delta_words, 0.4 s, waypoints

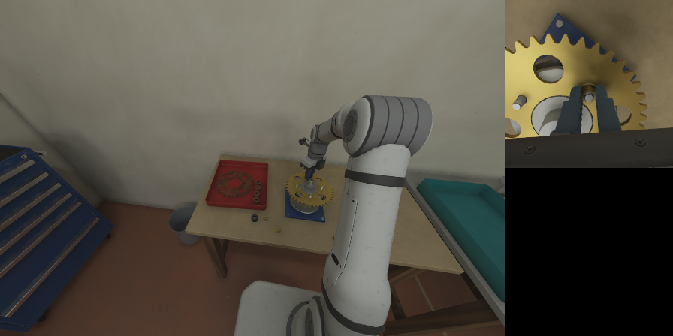R 265 558 560, 0 100 0, 83 0 56, 14. Base. Head 10 42. Camera 703, 0 67 74, 100 0 0

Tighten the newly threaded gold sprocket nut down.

R down 1 cw 56 close 14 E499500
